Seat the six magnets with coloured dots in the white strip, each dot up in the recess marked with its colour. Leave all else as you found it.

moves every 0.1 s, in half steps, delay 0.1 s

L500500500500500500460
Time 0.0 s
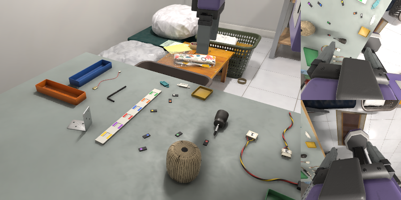C534 R564560506500600500538500592094e628491560 L539562408500600500538500592094e604480454

L499512488500488500460
L496532468500470500460
L493560438500442500460
L489590409500416500467
L490612388500396500500e392544452
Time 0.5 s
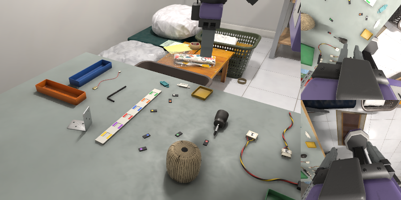C534 R564560506500600500538500592094e628491560 L538570401500600500514500599020e597482450

L491622378500386500500e383558443
L492628374498382500500
L497630376498380500500
L499624388496384500500
L503612404496394500500e425576432
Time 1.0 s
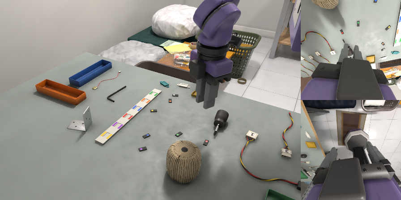C534 R564560506500600500538500592094e628491560 L536595377501600501438500579020e575495436

L503588430498416502500e446562450
L503562456498444502500
L502534478498468502500
L501516492
hold
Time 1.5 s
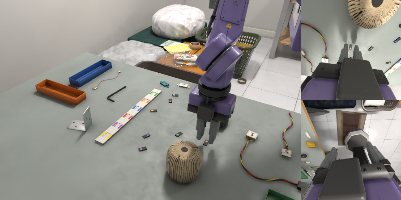C534 R564560506500600500538500592094e628491560 L537607368500600500413500549020e567503429

hold
hold
hold
L496512498
L494524498
L494528498
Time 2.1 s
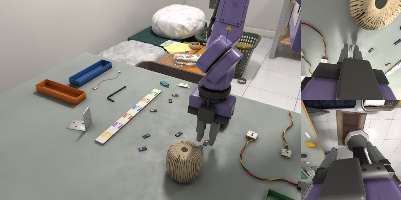C534 R564560506500600500538500592094e628491560 L537609368500600500412500548020e567505428

L496524498
L500516500
hold
hold
hold
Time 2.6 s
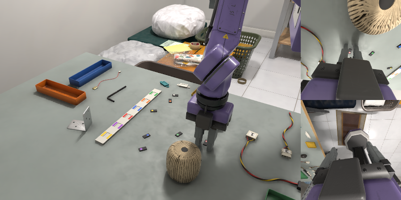C534 R564560506500600500538500592094e628491560 L536612367500600500412500548020e565506427

hold
L500502500500502500500
L500506500
L500510500
L500512500
L500500500
hold
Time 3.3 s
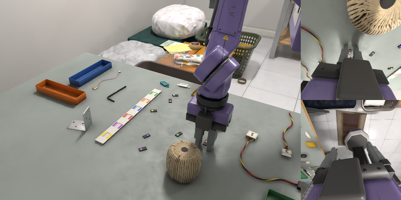C534 R565560507500600500538500592094e628491560 L536613367500600500413500549020e565507427

hold
hold
hold
hold
L500500500500500500480
hold
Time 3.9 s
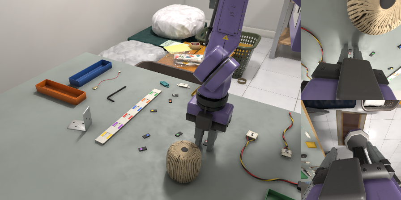C534 R564560506500600500538500592094e628491560 L536613367500600500413500549009e565507427

hold
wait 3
L490486505
L475472514498500500500
L446462528492500501500
L419460542486500501500
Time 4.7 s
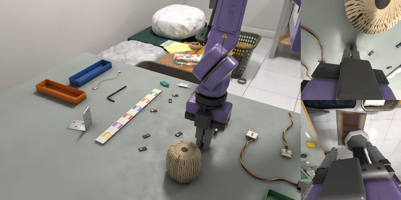C534 R564560506500600500538500592094e628491560 L534611368500600499413500549009e566506429

L394466554478500504500e490526579
L376472564472500504500e487542587
L369482568468502506500e485556587
L365490570468502506500e484568577
L365498572468502506500
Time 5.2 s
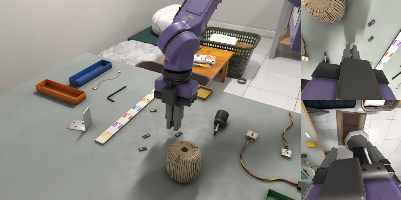C534 R564560506500600500538500592094e628491560 L512604379498598483413507548009e563514445

L367504570468502506500
L378512563470502506500
L398518554472500504500
L431522537480500504500
L460520523488500503500
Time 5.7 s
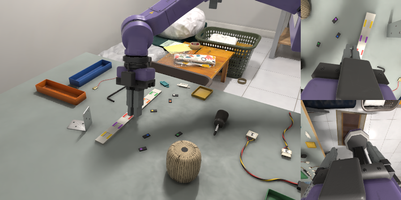C534 R564560506500600500538500592094e628491560 L487606392496593463413515547009e559530451

L481514509494502502500
hold
L498502500
hold
hold
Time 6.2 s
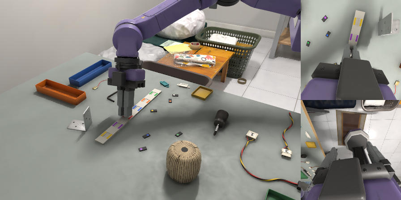C534 R564560506500600500538500592094e628491560 L484608394494591459413515547009e559533451

L500504500
L500508500
L500510500
hold
hold
L500500502
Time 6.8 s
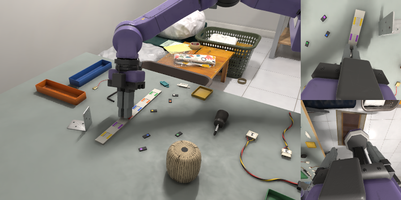C534 R564560506500600500538500592094e628491560 L484609394494591459413515547009e559533451

L500498502
L500498504
L498498506
L498498506
L498500506502500502500
L500502504508504505500
L500502502519506509500
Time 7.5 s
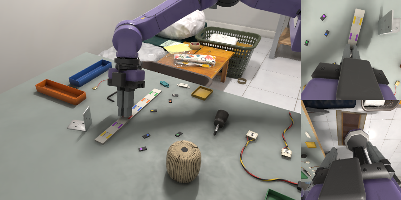C534 R564560506500600500538500592094e628491560 L483609395494591460413515547009e559533451

L500504500531508508500e500468472
L500506498538506505500
L500506498534504501500
L498506500526504498500
hold
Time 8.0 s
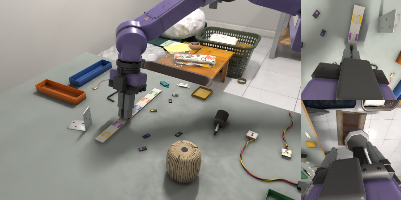C534 R564560506500600500538500592094e628491560 L483610395489597479415501552009e558528444

hold
hold
L500498500502500500500
hold
hold
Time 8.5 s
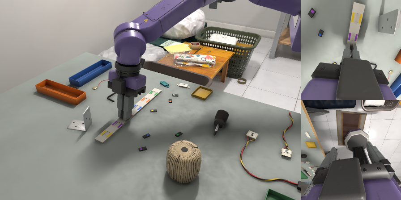C534 R564560506500600500538500592094e628491560 L483611395490598484415500553009e558527442

hold
L500500500500500500511
hold
hold
hold
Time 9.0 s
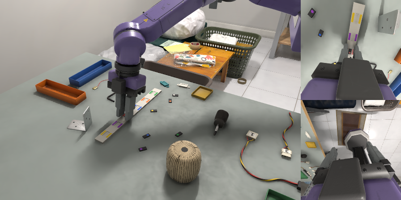C534 R564560506500600500538500592094e628491560 L483611395490598485415500553020e558527441

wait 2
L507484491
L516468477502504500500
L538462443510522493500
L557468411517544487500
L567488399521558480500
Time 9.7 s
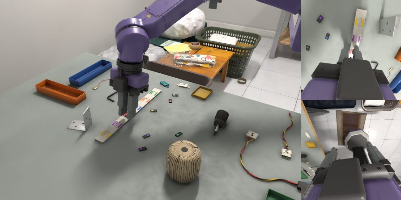C534 R564560507500600500538500592094e628491560 L486606390491599487418500558020e558524440

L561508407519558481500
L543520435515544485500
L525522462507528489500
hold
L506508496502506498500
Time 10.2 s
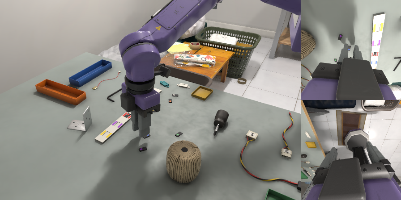C534 R564560506500600500538500592094e628491560 L496608375500600500441500581020e559522422

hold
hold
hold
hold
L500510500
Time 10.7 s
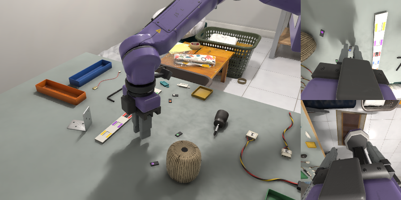C534 R564560506500600500538500592094e628491560 L496609375500600500442500581020e559522421

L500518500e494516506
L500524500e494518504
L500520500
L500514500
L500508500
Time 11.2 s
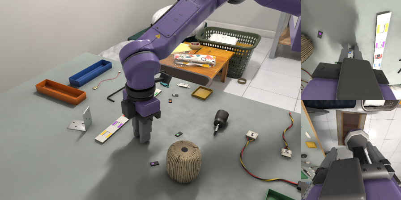C534 R564560506500600500538500592094e628491560 L496612375500600500442500581020e558525422

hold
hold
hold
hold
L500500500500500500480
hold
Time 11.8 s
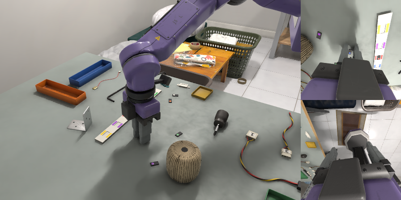C534 R564560506500600500538500592094e628491560 L496613375500600500442500581009e558525422

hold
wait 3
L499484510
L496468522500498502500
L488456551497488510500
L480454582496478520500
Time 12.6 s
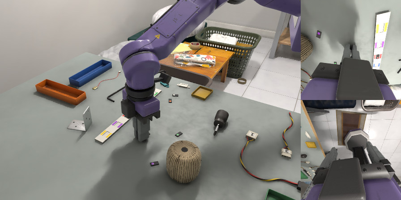C534 R564560506500600500538500592094e628491560 L496610377499600500441499581009e558522424

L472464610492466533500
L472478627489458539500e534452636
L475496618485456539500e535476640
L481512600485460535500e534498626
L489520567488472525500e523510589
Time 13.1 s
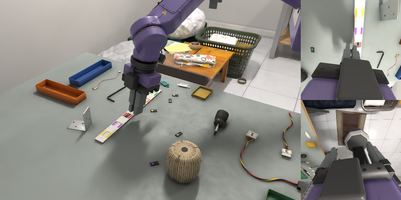C534 R564560506500600500538500592094e628491560 L490605398478597490425489565009e564514449

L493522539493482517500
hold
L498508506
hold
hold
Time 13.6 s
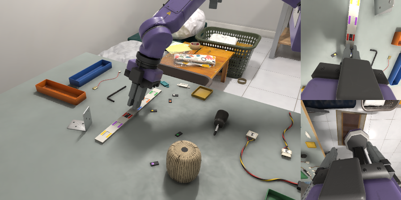C534 R564560506500600500538500592094e628491560 L489608405470594484419484557009e566515455

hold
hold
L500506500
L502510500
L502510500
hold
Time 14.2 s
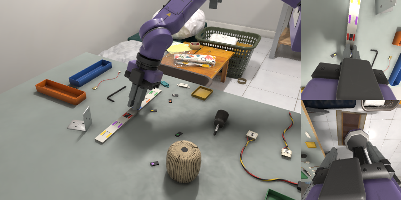C534 R564560506500600500538500592094e628491560 L489610405470594484419484557009e565516455

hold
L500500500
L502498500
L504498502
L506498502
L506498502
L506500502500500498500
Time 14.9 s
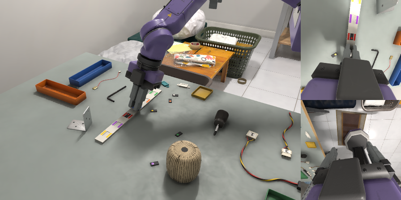C534 R564560506500600500538500592094e628491560 L490610405470594484419484557009e566515455

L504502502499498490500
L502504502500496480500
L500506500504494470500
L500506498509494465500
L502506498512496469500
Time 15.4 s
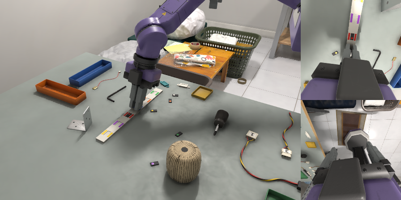C534 R564560506500600500538500592094e628491560 L490610406484598485417494555009e563519453

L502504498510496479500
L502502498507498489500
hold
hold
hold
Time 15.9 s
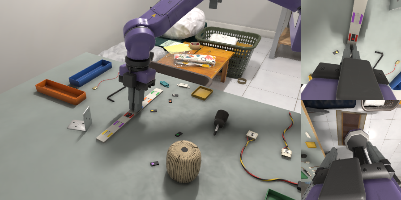C534 R564560506500600500538500592094e628491560 L490611405493599490415499553009e561521448

hold
L500500500500500500511
hold
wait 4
L512482505
L531468512500496500500
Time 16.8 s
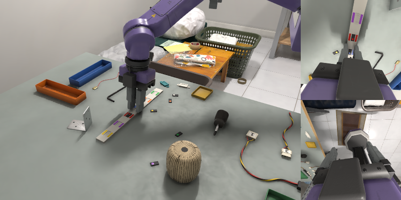C534 R564560506500600500538500592094e628491560 L490611405493599490415499553020e561521448

L574460528506468498500e540446547
L616466543514440493500e553438558
L634484548517422493500
L626504545517422493500
L593518531514440495500
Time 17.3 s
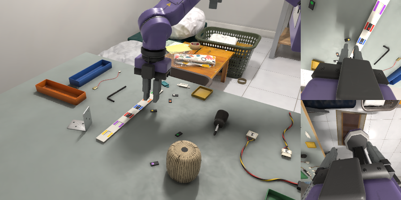C534 R564560506500600500538500592094e628491560 L508605412497600495403498526020e570509458

L556522520510462495500
L527516510506480496500
L512510505
hold
hold
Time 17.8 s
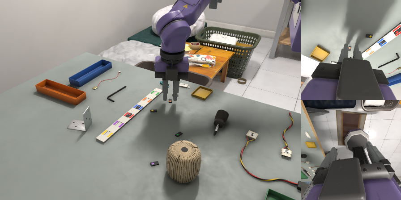C534 R564560506500600500538500592094e628491560 L517608415500600500400500503020e572508460

hold
L500500500
L500506500
L500516500
L500522500
L500522500
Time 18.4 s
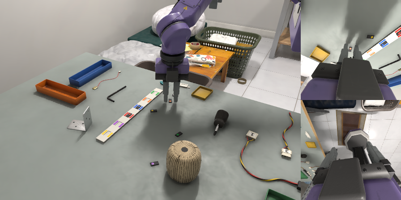C534 R564560506500600500538500592094e628491560 L517610415500600500400500503020e571509459

L500516500
L500510500
L500506500
hold
hold
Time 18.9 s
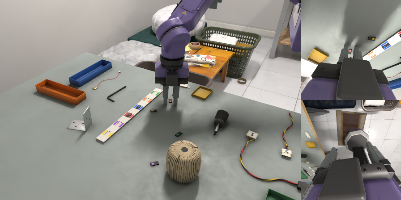C534 R564560506500600500538500592094e628491560 L517613415500600500400500503020e571510459

hold
hold
L500500500500500500480
hold
hold
hold
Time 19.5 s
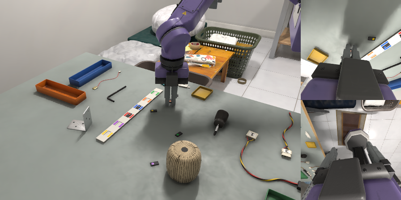C534 R564560506500600500538500592094e628491560 L517613415500600500400500503009e570510459

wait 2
L496484500
L484468499496504500500e507498510
L448454500480530496500e502520524
L414452501459558489500e491550537
L396472502447574488500e485572541
L402498503445574492500e487580543
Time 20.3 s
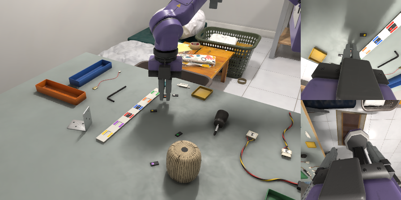C534 R565560506500600500538500592094e628491560 L509606415503599487402505521009e570515463

L430516503458558497500
L460520503474538500500
L482514501
hold
hold
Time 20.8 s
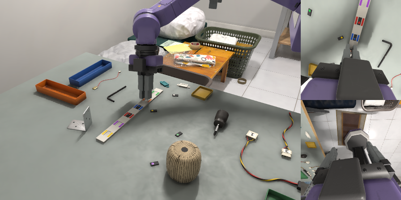C534 R564560506500600500538500592094e628491560 L497608415497594465414516548009e569524468

hold
hold
hold
L500504500
L500510500
L500510500
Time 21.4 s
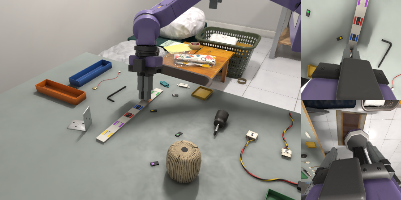C534 R564560506500600500538500592094e628491560 L497609415497594465414516549009e568524468

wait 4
L500500500
L500498502
L500498504
L498498506
L498498506
L498500506502502502500
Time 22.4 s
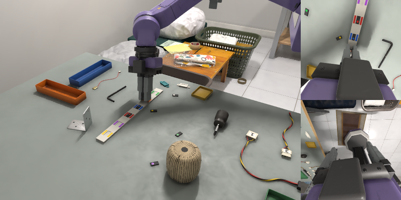C534 R564560506500600500538500592094e628491560 L497609416497594465414516549009e568525468

L500502504508504505500
L500502502517506509500
L500504500529506508500
L500506500538506505500
L500506500536504501500
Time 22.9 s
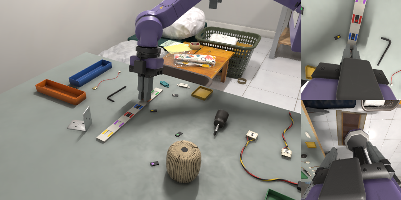C534 R564560506500600500538500592094e628491560 L497610416493596472415509552009e569521466

L500506500526502498500
hold
L498500502506500498500
hold
hold
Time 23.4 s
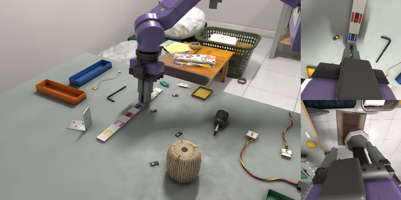C534 R564560506500600500538500592094e628491560 L497611416493599489416500554009e566517457

hold
hold
L500500500500500500511
hold
hold
